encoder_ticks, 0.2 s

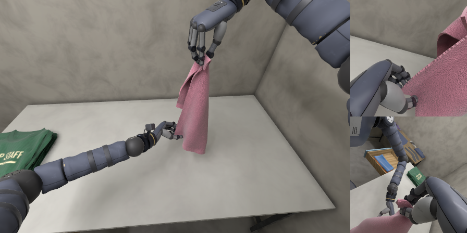R joints 106 25 -78 60 137 -98 -64, 535 -74 1313, -6 12 -99, -40 91 13, 1, tips 18 35 125, 22 51 126, 5 50 127, -13 47 122, -28 49 109. L joints 46 36 -76 96 2 -18 129, 568 -21 955, 10 -89 -44, -99 -11 0, 28, tips 15 -25 124, 21 -68 125, 4 -68 125, -12 -67 122, -28 -70 110. Torso joints 781. Base. Head 0 45. Camera 132 0 1495, 71 0 -71, 0 -100 0
3249,2328,1166,2733,3605,938,1325,1,18,35,125,22,51,126,5,50,127,-13,47,122,-28,49,109,2569,2452,1181,3139,2075,1841,3513,28,15,-25,124,21,-68,125,4,-68,125,-12,-67,122,-28,-70,110,781,0,0,2048,2047,2560

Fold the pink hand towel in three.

3250,2328,1166,2733,3605,938,1324,0,19,70,109,19,33,117,5,40,121,-13,47,122,-28,49,109,2569,2452,1181,3139,2075,1841,3513,21,15,-28,124,21,-64,125,4,-64,125,-12,-61,122,-28,-65,110,781,0,0,2048,2047,2560
